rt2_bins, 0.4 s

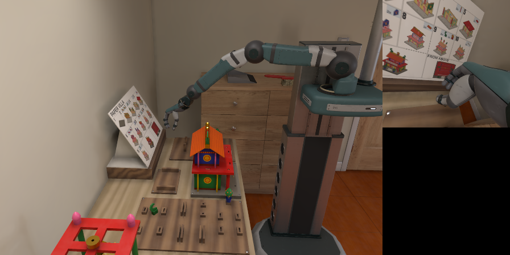R -135 -726 126, 18 -11 -98, -55 -84 0, 27, tips 15 26 124, 21 68 125, 5 68 125. Base. Camera 1211 -508 745, -91 -7 -42, -8 100 -1

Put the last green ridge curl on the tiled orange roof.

0 128 128 128 128 128 128 184 128 128 128 128 128 128 128 128 128 154 128 128
